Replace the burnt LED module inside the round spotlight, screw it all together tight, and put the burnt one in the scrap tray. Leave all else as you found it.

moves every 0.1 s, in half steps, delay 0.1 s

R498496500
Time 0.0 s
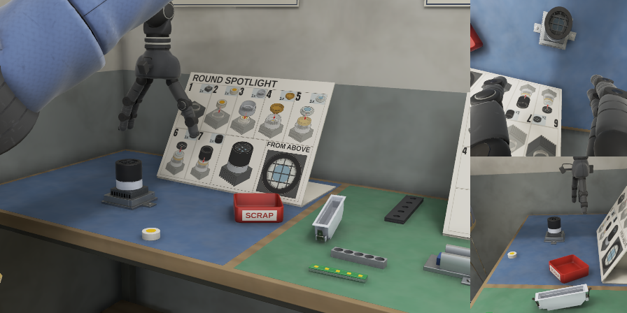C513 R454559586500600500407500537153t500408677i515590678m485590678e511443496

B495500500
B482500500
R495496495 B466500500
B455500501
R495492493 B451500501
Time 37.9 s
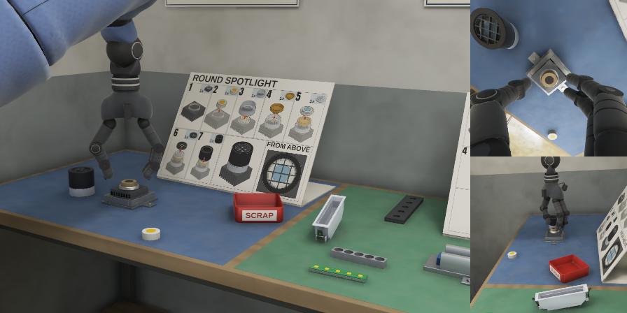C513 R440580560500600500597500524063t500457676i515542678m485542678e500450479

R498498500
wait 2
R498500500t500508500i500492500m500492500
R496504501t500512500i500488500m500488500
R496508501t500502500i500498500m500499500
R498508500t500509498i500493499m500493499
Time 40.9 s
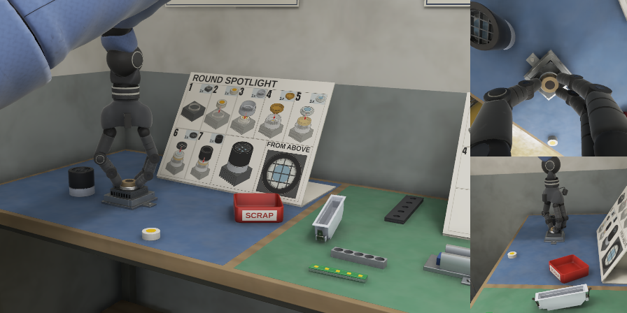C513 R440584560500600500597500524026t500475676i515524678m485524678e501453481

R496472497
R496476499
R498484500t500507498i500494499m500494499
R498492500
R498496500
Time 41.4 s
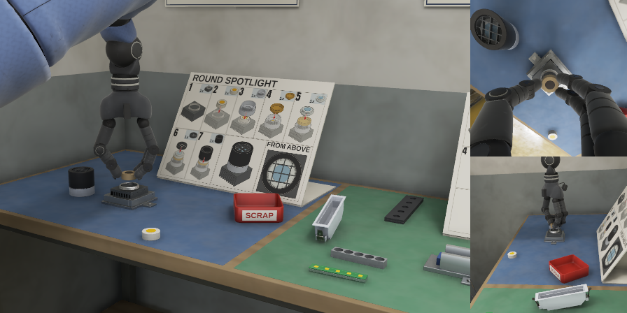C513 R440579560500600500597500524025t500476676i515523678m485523678e501450479

hold
hold
R503484496500512500500
R513470494500526500500
R539468487500530500500
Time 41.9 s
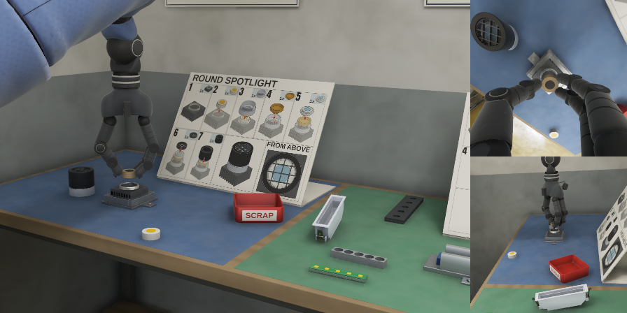C513 R441577560500600500598500518025t500476676i515523678m485523678e501450478

R565476479500530500500e533502455
R584486477500530500500e540508446
R592494474500530500500e545514443
R597498471498528500500
R599496472498528498500
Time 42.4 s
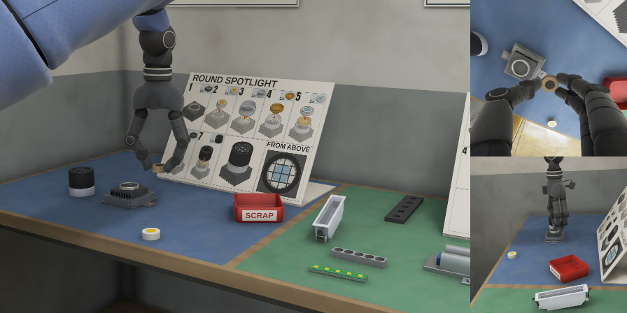C513 R461574555499600500600501491025t500476676i515523678m485523678e510450465

R595496473500530498500
R595498473500530498500e537520444
R597498471500530498500e532518447
R597496471498528498500e532518449
R597496471500528498500e529520451
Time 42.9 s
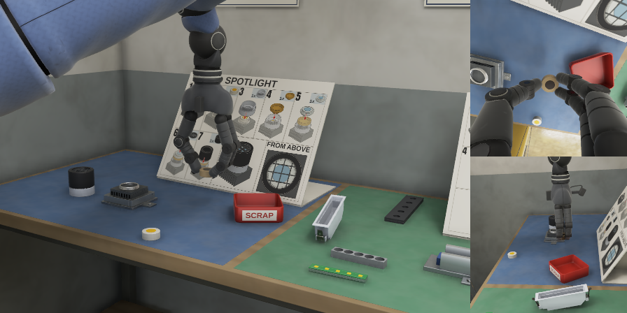C513 R487574547499600500593501464025t500476676i515523678m485523678e521455450

R593498472500530498500
R586508473498530498500
R573518479498530498500
R547528486500528498500
R521528494500526498500
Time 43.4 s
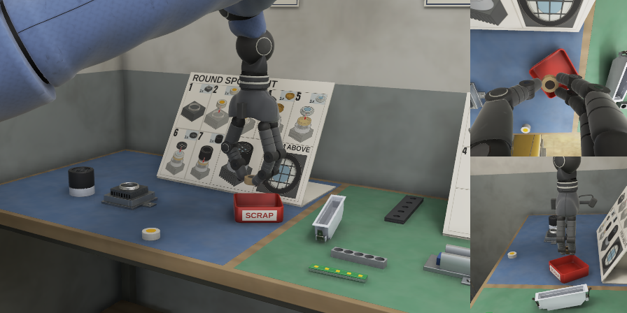C513 R510577541499600500580500440025t500476676i515523678m485523678e528461438

R505518497500518498500
hold
hold
R498498500
hold
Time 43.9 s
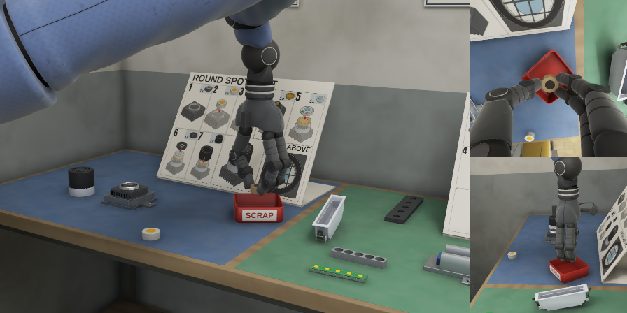C513 R512581541500600500574500433025t500476676i515523678m485523678e530465437

hold
hold
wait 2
R492508499
R488520500e500508510
R488530500
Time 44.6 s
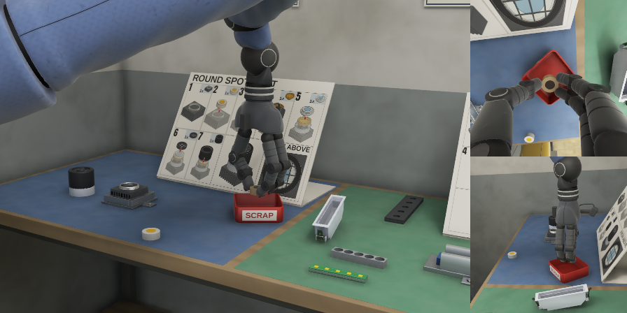C513 R511582541500600500574500433025t500476676i515523678m485523678e530465438

R492530501
R496530499
R498526500e513532505
R498518500e516538501
R498506498e513530498
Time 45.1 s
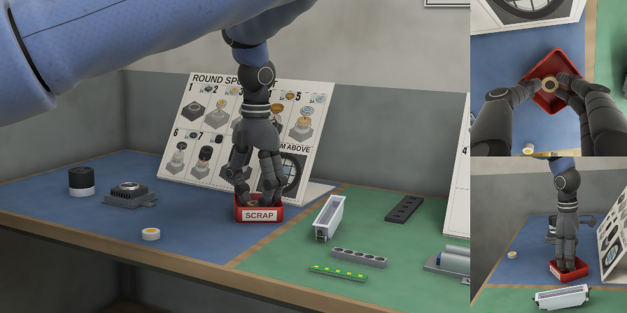C513 R510591541500600500574500433025t500476676i515523678m485523678e531469440

R496500497e506518499
R496496499
hold
hold
Rt500505498i500496498m500495498
Rt500502500i500498500m500498500
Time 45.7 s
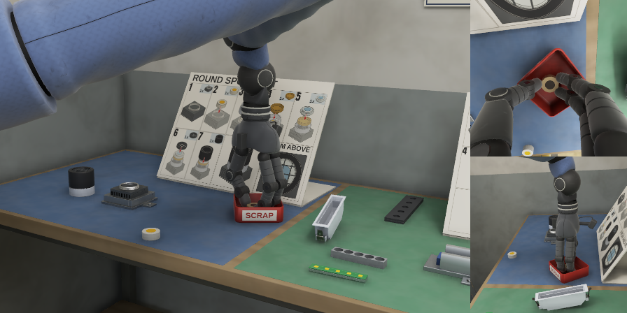C513 R510591541500600500574500433025t500476676i515523678m485523678e533473440

Rt500499500i500501500m500501500
Rt500498500i500502500m500503500
Rt500497500i500504500m500504500
hold
hold
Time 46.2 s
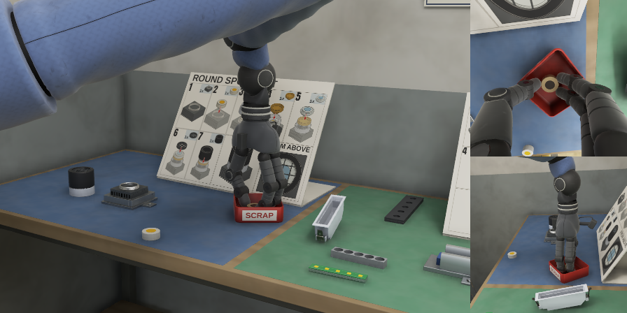C513 R510591541500600500574500433028t500474677i515524678m485525678e533473440

hold
R498494500
R498484500
R498472498
R496456497
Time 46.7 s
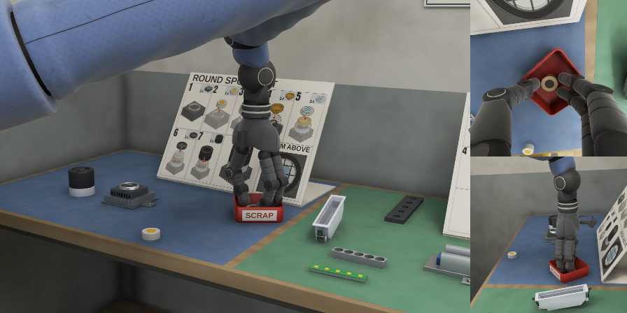C513 R510590541500600500574500433033t500472677i515527678m485527678e532472439

R492444497500498500500
R475430483500490500500t500499500
R453430467500484500500e495470471
R430450450498480500500e498474469
R412476439498478500500e501488472
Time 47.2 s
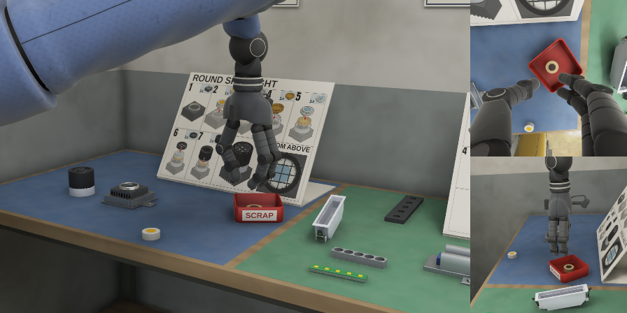C513 R506576538500600501578500437033t500472677i515527678m485527678e531466434

R405496434498478500500e505498474
R405500434498478502500e504500478
R405498434498478502500e503498482
R405498434498478502500e503496484
R403502433500478502500e499496492
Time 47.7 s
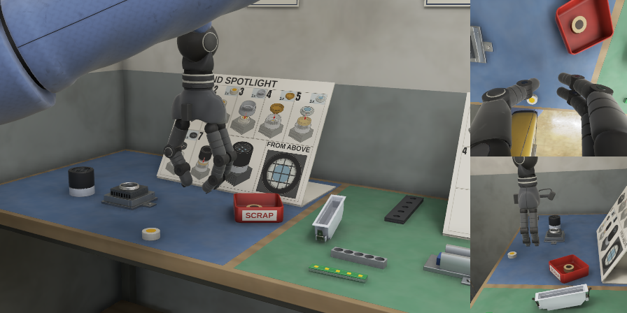C513 R480573519501600501590499456034t500471677i515527678m485527678e531463428

R406510436498478502500e500498498
R420534447498478502500e504510511
R442558461498478502500e508524522
R467562480500478502500e510530520
R487548492500480502500
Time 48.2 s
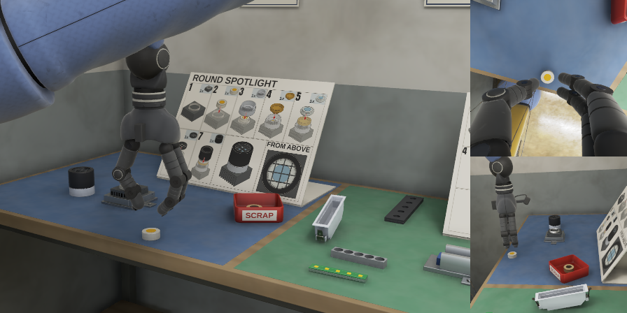C513 R461580506501600500596499473034t500471677i515527678m485527678e531463430

R494526497500488502500
R496508497
hold
hold
R498498500
